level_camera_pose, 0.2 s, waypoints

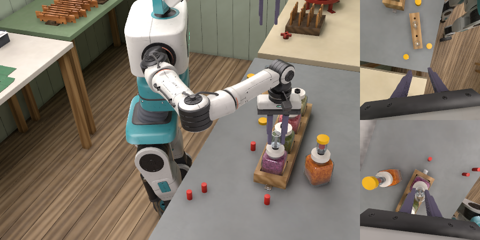R 242 938 1095, 0 100 0, -100 0 9, 31. L 329 858 1810, 0 100 0, -100 0 9, 54. Base. Camera 1096, -5 61 79, 100 8 0
R561735524500600500400500509031 L582714702500600500400500509054 B500500500

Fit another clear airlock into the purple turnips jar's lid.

R561735524500600500400500509048
